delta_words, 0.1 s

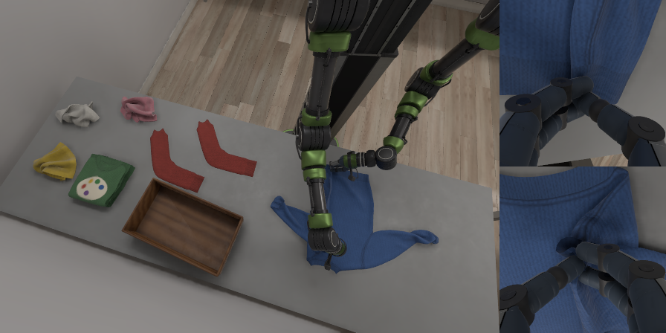R 308 1009 15, 0 100 0, -96 0 28, 0, tips 0 -7 144, 12 3 147, -12 2 145. L 393 1019 364, -33 94 10, -94 -34 9, 0, tips 0 0 144, 12 0 146, -12 -2 146. Base. Camera 1835, 1 94 34, 100 -1 0

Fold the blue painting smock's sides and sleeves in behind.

R left 6 down 3 away 1 open 1t500524486i500479488m500483490 L right 6 down 1 near 2 tipaway 0t500477485i500519489m500519489 B500500500
